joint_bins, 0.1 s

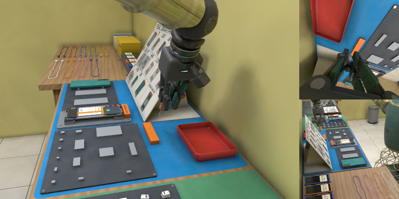R joints 133 31 41 88 -28 -60 114, 820 -125 121, -1 42 -91, -100 -3 0, 13. Torso joints 420. Camera 602 -649 359, 28 88 -39, 96 -29 2

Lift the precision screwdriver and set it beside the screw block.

128 128 125 130 127 132 130 19 127
